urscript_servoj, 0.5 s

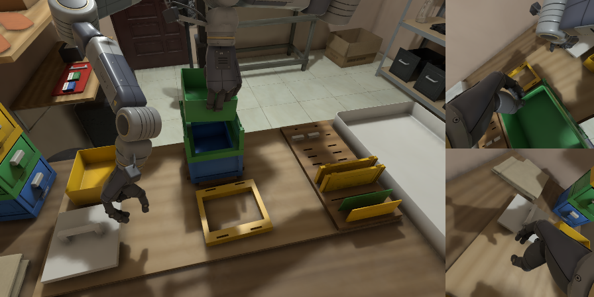R joints 31 80 -114 51 68 -67 122, 630 -327 104, 15 22 -97, 8 -98 -21, 34, tips 15 22 124, 24 71 126, 6 71 126, -10 40 66, -21 39 59. L joints 1 83 -80 80 63 -88 77, 475 -101 283, -29 -10 -95, -96 3 29, 0, tips 14 -41 124, 23 -54 125, 6 -54 125, -10 -43 56, -22 -42 51. Torso joints 704. Base. Camera 980 -164 627, -70 12 -70, 19 98 -2
servoj([0.5327, 1.3903, -1.9971, 0.8910, 1.1892, -1.1664, 2.1375]) # right
rq_move(165) # right
set_thumb([0.015, 0.022, 0.124]) # right
set_index([0.024, 0.071, 0.126]) # right
set_middle([0.006, 0.071, 0.126]) # right
set_ring([-0.010, 0.040, 0.066]) # right
set_little([-0.021, 0.039, 0.059]) # right
servoj([0.0107, 1.4483, -1.3896, 1.3887, 1.0909, -1.5444, 1.3494]) # left
rq_move(255) # left
set_thumb([0.014, -0.041, 0.124]) # left
set_index([0.023, -0.054, 0.125]) # left
set_middle([0.006, -0.054, 0.125]) # left
set_ring([-0.010, -0.043, 0.056]) # left
set_little([-0.022, -0.042, 0.051]) # left
set_torso([0.704])
set_base([0.000, 0.000, 0.0000])

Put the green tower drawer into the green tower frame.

servoj([0.5325, 1.3905, -1.9973, 0.8918, 1.1889, -1.1667, 2.1385]) # right
rq_move(164) # right
set_little([-0.022, 0.039, 0.059]) # right
servoj([0.0156, 1.4121, -1.4169, 1.3957, 1.0568, -1.5256, 1.3569]) # left
set_thumb([0.015, -0.064, 0.114]) # left
set_index([0.021, -0.045, 0.121]) # left
set_middle([0.005, -0.043, 0.119]) # left
set_little([-0.021, -0.041, 0.052]) # left
set_base([0.000, 0.000, 0.0002])
